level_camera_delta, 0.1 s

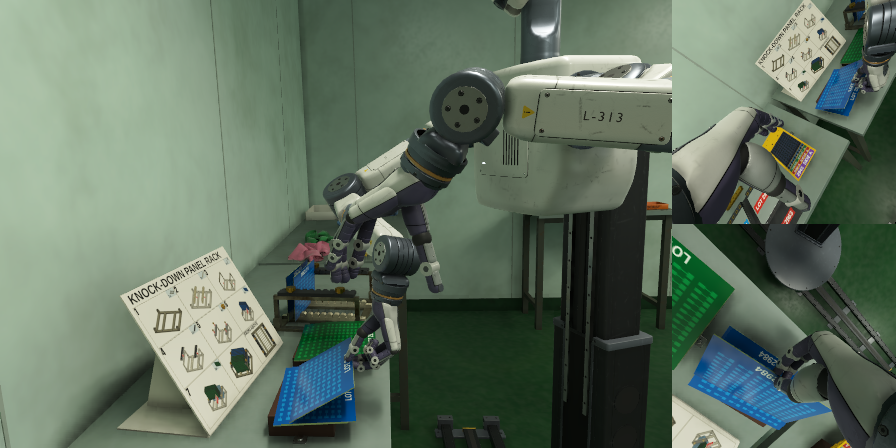R 13 408 885, -79 62 0, 62 79 0, 0, tips 15 43 124, 24 54 125, 7 54 126, -10 40 63, -21 39 57. L 58 161 573, 0 100 1, 81 1 -58, 96, tips 15 12 123, 21 -106 124, 4 -106 125, -13 -107 122, -28 -104 102. Base. Camera 1336, -1 16 99, 100 5 0

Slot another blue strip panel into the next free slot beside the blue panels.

R479467499500500468500t503521491i497491496m499489494r500500497l501501497 L500500500
